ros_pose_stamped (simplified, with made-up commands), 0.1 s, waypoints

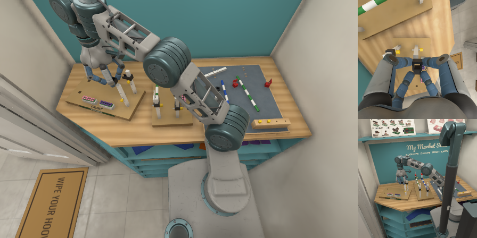R 475 410 208, 0 0 -100, -41 91 0, 33, tips 0 -28 157, 27 0 158, 0 24 157, -26 0 157. Base. Camera 7 160 673, 50 -3 -87, -5 -100 0
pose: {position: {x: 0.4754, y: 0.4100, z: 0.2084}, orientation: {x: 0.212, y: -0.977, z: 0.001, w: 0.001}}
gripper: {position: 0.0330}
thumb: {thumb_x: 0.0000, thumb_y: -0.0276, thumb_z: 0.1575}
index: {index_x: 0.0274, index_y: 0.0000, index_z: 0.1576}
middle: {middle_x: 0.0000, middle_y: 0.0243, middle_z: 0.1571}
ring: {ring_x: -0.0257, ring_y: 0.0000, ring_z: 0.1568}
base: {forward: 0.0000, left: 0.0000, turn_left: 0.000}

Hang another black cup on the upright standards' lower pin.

pose: {position: {x: 0.4750, y: 0.4042, z: 0.2047}, orientation: {x: 0.207, y: -0.978, z: -0.001, w: -0.001}}
gripper: {position: 0.0184}
thumb: {thumb_x: 0.0000, thumb_y: -0.0231, thumb_z: 0.1556}
index: {index_x: 0.0214, index_y: -0.0010, index_z: 0.1555}
middle: {middle_x: 0.0000, middle_y: 0.0200, middle_z: 0.1551}
ring: {ring_x: -0.0207, ring_y: -0.0010, ring_z: 0.1548}
base: {forward: 0.0005, left: 0.0000, turn_left: 0.000}
